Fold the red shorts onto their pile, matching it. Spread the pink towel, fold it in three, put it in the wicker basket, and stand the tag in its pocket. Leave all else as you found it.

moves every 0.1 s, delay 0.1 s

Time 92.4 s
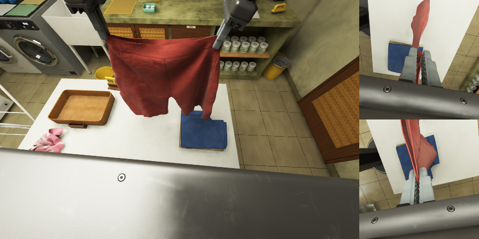C562 R529566351474597502509500600004e592488302 L443562358500600500507500600009e404484307 E505562

B504500514
R503499499 L503499499500501500500 B502500506
L502499499
hold
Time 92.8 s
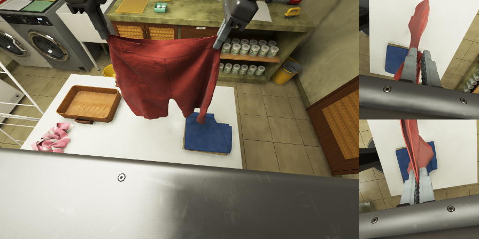C562 R529566351474597502509500600004e593488302 L443562358500600500508500600009e404485308 E505562

hold
hold
hold
hold
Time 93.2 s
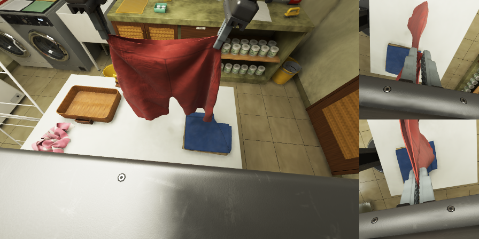C562 R529566351474597502509500600004e592488302 L443562358500600500508500600009e404485308 E505562

hold
hold
hold
hold
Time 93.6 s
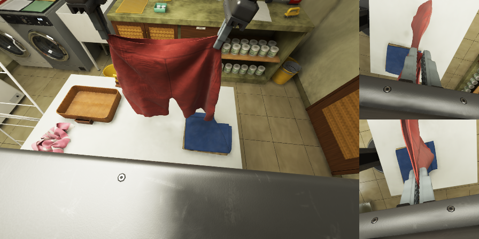C562 R529566351474597502509500600004e593488302 L443562358500600500508500600009e404485308 E505562

hold
hold
hold
hold
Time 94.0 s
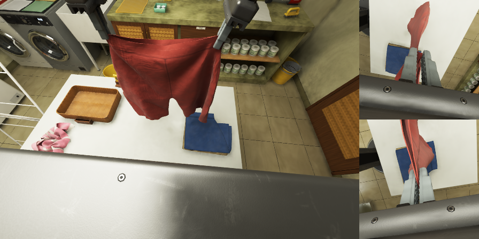C562 R529566351474597502509500600004e593488302 L443562358500600500508500600009e404485308 E505562

hold
hold
hold
hold
